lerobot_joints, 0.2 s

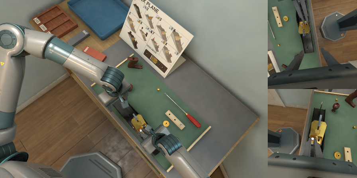R joints 109 57 -113 129 -80 49 -9, 491 -156 55, 9 49 -87, 97 -23 -3, 11. L joints 125 16 -111 105 -59 74 -27, 518 9 167, 0 0 -100, -96 27 0, 80. Torso joints 620. Base. Camera 324 -221 1012, 32 23 -92, 57 -82 0
{"right_j1.pos": 109.2, "right_j2.pos": 56.5, "right_j3.pos": -113.1, "right_j4.pos": 129.1, "right_j5.pos": -80.0, "right_j6.pos": 48.6, "right_j7.pos": -8.8, "right_grip.pos": 9, "left_j1.pos": 124.9, "left_j2.pos": 15.7, "left_j3.pos": -110.5, "left_j4.pos": 105.0, "left_j5.pos": -59.1, "left_j6.pos": 73.7, "left_j7.pos": -27.1, "left_grip.pos": 62, "t1.pos": 619.8, "forward.pos": 0.0, "left.pos": 0.0, "turn_left.pos": 0.0}

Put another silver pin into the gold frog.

{"right_j1.pos": 109.1, "right_j2.pos": 56.6, "right_j3.pos": -113.1, "right_j4.pos": 129.0, "right_j5.pos": -79.9, "right_j6.pos": 48.6, "right_j7.pos": -8.9, "right_grip.pos": 16, "left_j1.pos": 124.9, "left_j2.pos": 15.7, "left_j3.pos": -110.5, "left_j4.pos": 105.0, "left_j5.pos": -59.1, "left_j6.pos": 73.7, "left_j7.pos": -27.1, "left_grip.pos": 62, "t1.pos": 619.8, "forward.pos": 0.0, "left.pos": 0.0, "turn_left.pos": 0.0}
